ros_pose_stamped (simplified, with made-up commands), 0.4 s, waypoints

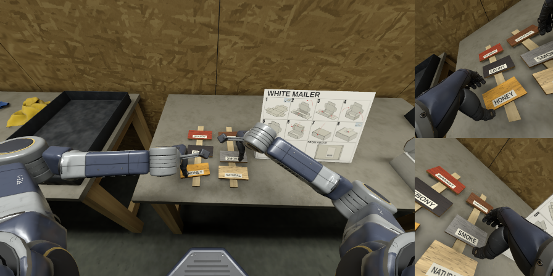R 515 -137 60, 0 0 -100, 100 -5 0, 69, tips 15 5 124, 21 89 125, 4 89 125, -12 90 122, -28 91 108. L 443 87 61, 1 -11 -99, -99 -13 0, 69, tips 15 -5 125, 21 -89 126, 4 -89 125, -12 -90 122, -28 -91 109. Base. Head 0 48. Camera 112 0 589, 67 0 -74, 0 -100 0
right_pose: {position: {x: 0.5153, y: -0.1367, z: 0.0601}, orientation: {x: -0.725, y: -0.689, z: 0.000, w: 0.001}}
right_gripper: {position: 0.0685}
right_thumb: {thumb_x: 0.0154, thumb_y: 0.0054, thumb_z: 0.1241}
right_index: {index_x: 0.0207, index_y: 0.0887, index_z: 0.1254}
right_middle: {middle_x: 0.0042, middle_y: 0.0892, middle_z: 0.1250}
right_ring: {ring_x: -0.0124, ring_y: 0.0898, ring_z: 0.1216}
right_little: {little_x: -0.0280, little_y: 0.0910, little_z: 0.1085}
left_pose: {position: {x: 0.4434, y: 0.0868, z: 0.0611}, orientation: {x: 0.752, y: -0.657, z: 0.039, w: 0.036}}
left_gripper: {position: 0.0686}
left_thumb: {thumb_x: 0.0149, thumb_y: -0.0054, thumb_z: 0.1245}
left_index: {index_x: 0.0212, index_y: -0.0889, index_z: 0.1257}
left_middle: {middle_x: 0.0039, middle_y: -0.0889, middle_z: 0.1254}
left_ring: {ring_x: -0.0124, ring_y: -0.0897, ring_z: 0.1218}
left_little: {little_x: -0.0278, little_y: -0.0909, little_z: 0.1085}
base: {forward: 0.0000, left: 0.0000, turn_left: 0.000}
head: {pan: 0.000, tilt: 0.836}

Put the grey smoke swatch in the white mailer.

right_pose: {position: {x: 0.5168, y: -0.1377, z: 0.0214}, orientation: {x: -0.725, y: -0.689, z: 0.000, w: 0.001}}
right_gripper: {position: 0.0688}
right_thumb: {thumb_x: 0.0153, thumb_y: 0.0051, thumb_z: 0.1241}
right_index: {index_x: 0.0208, index_y: 0.0883, index_z: 0.1254}
right_middle: {middle_x: 0.0041, middle_y: 0.0890, middle_z: 0.1250}
right_ring: {ring_x: -0.0125, ring_y: 0.0896, ring_z: 0.1216}
right_little: {little_x: -0.0279, little_y: 0.0917, little_z: 0.1087}
left_pose: {position: {x: 0.4421, y: 0.0859, z: 0.0213}, orientation: {x: 0.756, y: -0.653, z: 0.039, w: 0.036}}
left_gripper: {position: 0.0689}
left_thumb: {thumb_x: 0.0148, thumb_y: -0.0050, thumb_z: 0.1245}
left_index: {index_x: 0.0212, index_y: -0.0887, index_z: 0.1257}
left_middle: {middle_x: 0.0038, middle_y: -0.0890, middle_z: 0.1253}
left_ring: {ring_x: -0.0124, ring_y: -0.0895, ring_z: 0.1218}
left_little: {little_x: -0.0278, little_y: -0.0908, little_z: 0.1086}
